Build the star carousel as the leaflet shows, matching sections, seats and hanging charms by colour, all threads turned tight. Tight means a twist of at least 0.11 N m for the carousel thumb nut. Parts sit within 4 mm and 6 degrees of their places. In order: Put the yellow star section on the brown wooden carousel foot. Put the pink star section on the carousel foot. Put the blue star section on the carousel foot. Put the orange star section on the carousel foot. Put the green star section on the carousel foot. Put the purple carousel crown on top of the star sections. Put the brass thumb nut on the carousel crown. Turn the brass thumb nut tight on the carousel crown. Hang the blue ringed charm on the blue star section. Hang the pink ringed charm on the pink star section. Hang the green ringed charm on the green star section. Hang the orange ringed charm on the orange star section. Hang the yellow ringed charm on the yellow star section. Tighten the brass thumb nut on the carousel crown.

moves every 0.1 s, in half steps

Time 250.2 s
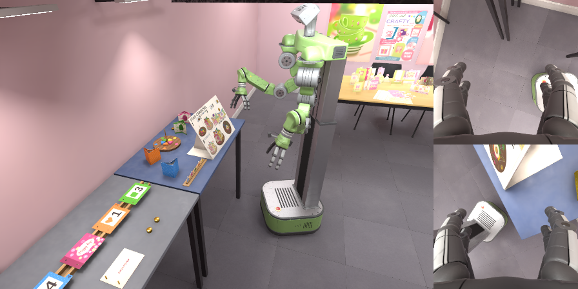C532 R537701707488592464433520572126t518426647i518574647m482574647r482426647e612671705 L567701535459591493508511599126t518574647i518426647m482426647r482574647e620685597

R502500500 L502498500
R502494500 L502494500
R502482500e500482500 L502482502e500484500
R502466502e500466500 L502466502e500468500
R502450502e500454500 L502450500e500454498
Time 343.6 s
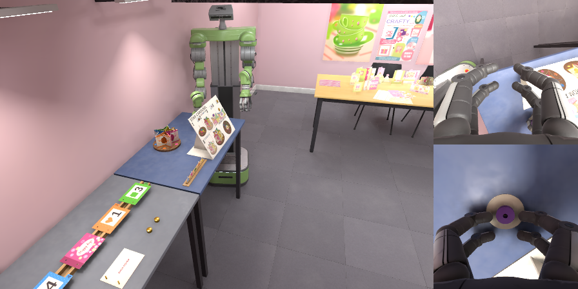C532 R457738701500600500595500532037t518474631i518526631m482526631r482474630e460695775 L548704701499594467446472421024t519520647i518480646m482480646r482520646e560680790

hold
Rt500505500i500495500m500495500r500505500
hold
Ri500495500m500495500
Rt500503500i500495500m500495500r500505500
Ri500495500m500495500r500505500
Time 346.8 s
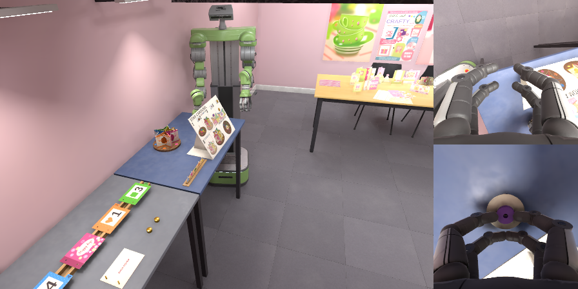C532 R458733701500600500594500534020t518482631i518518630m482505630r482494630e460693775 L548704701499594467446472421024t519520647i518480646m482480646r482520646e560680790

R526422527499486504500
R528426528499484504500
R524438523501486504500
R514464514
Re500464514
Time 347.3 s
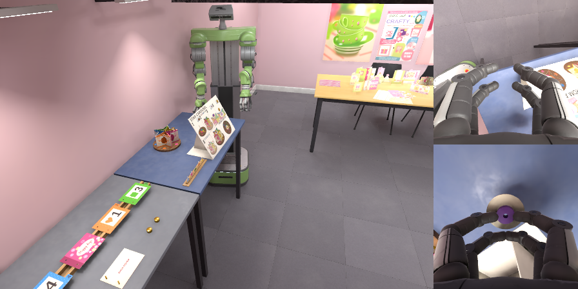C532 R463716707497600498590504544020t518482631i518518630m482505630r482494630e461683779 L548704702499594467446472421024t519520647i518480646m482480646r482520646e560680790

R500500502500500500500
hold
hold
hold
B494505501
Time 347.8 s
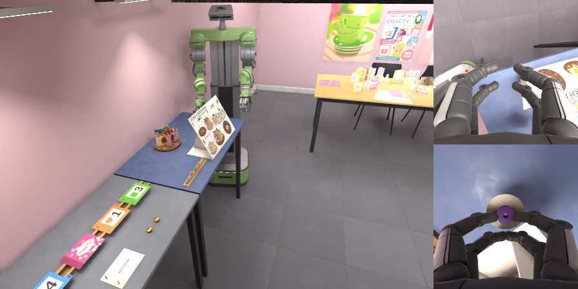C532 R464717707497600498590504544020t518482631i518518630m482505630r482494630e461683779 L548704701499594467446472421024t519520647i518480646m482480646r482520646e560680790

B484514504
B473525507
B464533510
B457539511
B454542512
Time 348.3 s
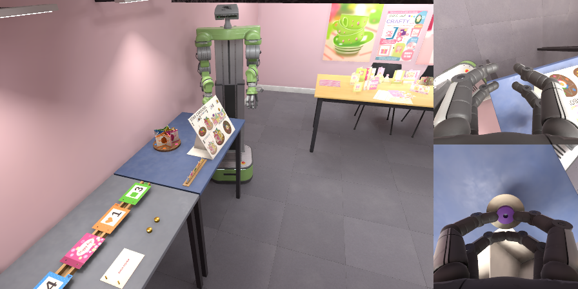C532 R480717718497600498589504546020t518482631i518518630m482505630r482494630e476683791 L565704715500594467448472419024t519520647i518480646m482480646r482520646e574679805

B455541511
B458538511
B465532509
B474523507
B485513504
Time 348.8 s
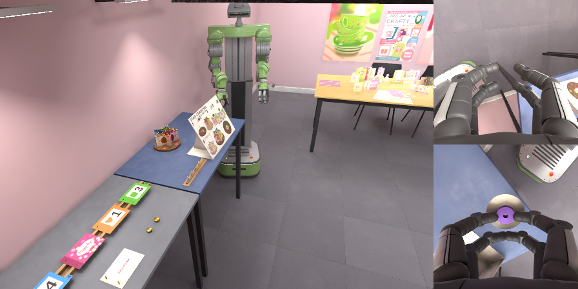C532 R504716736496600498587504549020t518482631i518518630m482505630r482494630e496683807 L588703736501594467451471418024t519520647i518480646m482480646r482520646e594680824

hold
hold
hold
hold
hold
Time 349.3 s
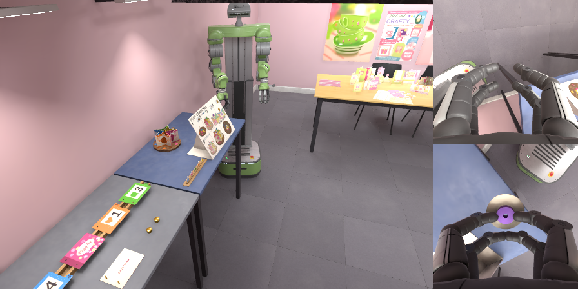C532 R504717736497600498587503549020t518482631i518518630m482505630r482494630e497683808 L588704736501595467451472417024t519520647i518480646m482480646r482520646e595680825

hold
hold
hold
hold
B500500501
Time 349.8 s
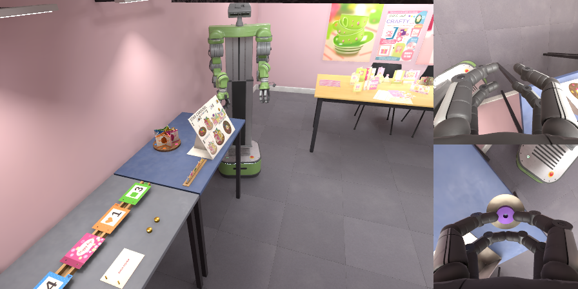C532 R505717737497600498587504549020t518482631i518518630m482505630r482494630e498683809 L589704737501594467451472417024t519520647i518480646m482480646r482520646e595680826

B505502510
B514504526
B524508544
B529510553
B528510551
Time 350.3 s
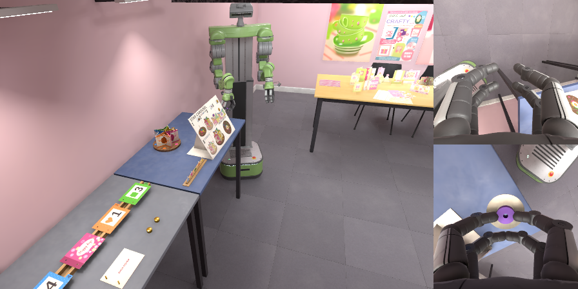C532 R518716726497600497581504558020t518482631i518518630m482505630r482494630e504683796 L602703735505594467460472413024t519520647i518480646m482480646r482520646e599680823

B521507539
Ri500488495r500510495 B511503519
hold
hold
hold
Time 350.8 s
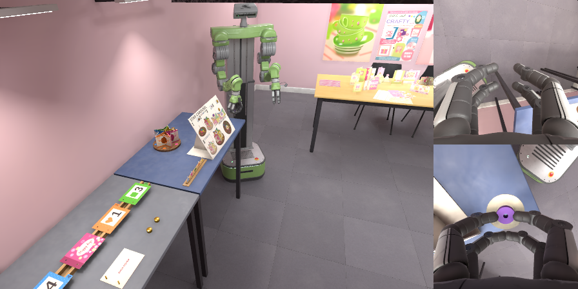C532 R528716718497600497577504564020t518482631i518519631m482505630r482494630e509683788 L612703733507594468467472410024t519520647i518480646m482480646r482520646e602679822

hold
hold
hold
hold
hold
